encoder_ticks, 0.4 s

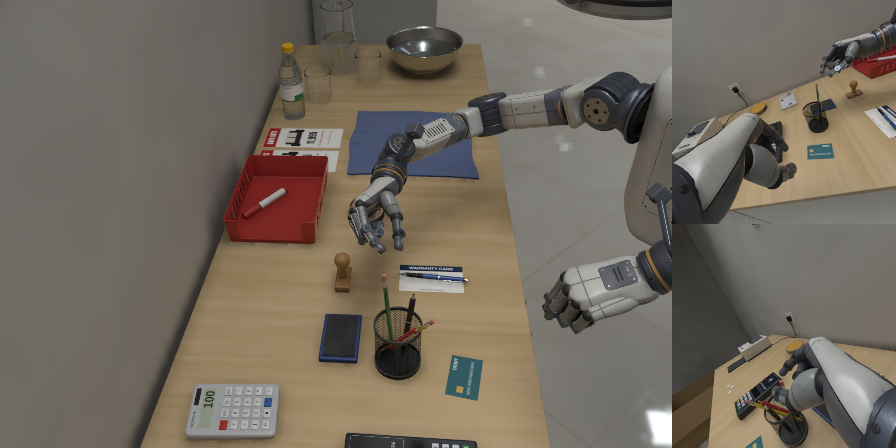R joints -3 64 6 96 128 -35 0, 492 -286 205, 31 87 -39, 94 -24 23, 8, tips 15 30 124, 16 63 125, 6 44 75, -10 40 66, -21 39 60. L joints 91 48 -85 126 64 -53 59, 414 -3 211, 3 -31 -95, -83 51 -20, 10, tips 15 -29 124, 15 -64 126, 6 -43 74, -10 -40 66, -22 -39 60. Torso joints 646. Camera 1027 299 888, -46 -63 -63, -78 63 -5
2011,2776,2121,3138,3509,1654,2043,8,15,30,124,16,63,125,6,44,75,-10,40,66,-21,39,60,3080,2596,1083,3478,2775,1450,2718,10,15,-29,124,15,-64,126,6,-43,74,-10,-40,66,-22,-39,60,646

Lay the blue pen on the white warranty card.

2298,2858,1906,3149,3335,1521,2009,8,15,30,124,15,63,125,6,44,75,-10,41,66,-21,39,60,3081,2596,1083,3477,2776,1450,2717,10,15,-29,124,15,-64,126,6,-44,74,-10,-40,66,-21,-39,59,646
